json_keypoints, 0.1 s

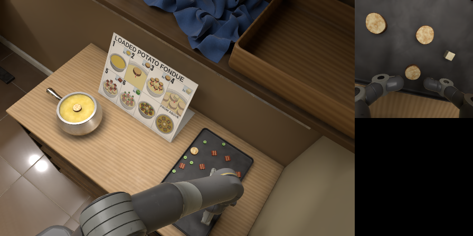R 607 -70 842, 5 3 -100, 87 50 5, 33, tips 0 -29 158, 30 125 157, 0 27 160, -30 125 157. Base. Camera 285 -141 1923, 36 35 -87, 79 -61 8
{"arm": {"points": [601.8, -73.6, 961.7, 584.5, -83.4, 840.5, 630.3, -57.0, 843.4], "thumb": [0.0, -29.4, 157.7], "index": [30.3, 124.6, 156.7], "middle": [0.0, 26.8, 160.1], "ring": [-30.3, 125.0, 156.6]}, "base": [0.0, 0.0, 0.000]}

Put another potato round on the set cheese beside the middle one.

{"arm": {"points": [601.8, -72.1, 945.6, 582.6, -83.0, 824.3, 632.0, -54.5, 827.3], "thumb": [0.0, -31.2, 157.7], "index": [30.3, 124.2, 157.1], "middle": [0.0, 29.3, 160.1], "ring": [-30.3, 124.2, 157.1]}, "base": [0.1, 0.0, 0.000]}
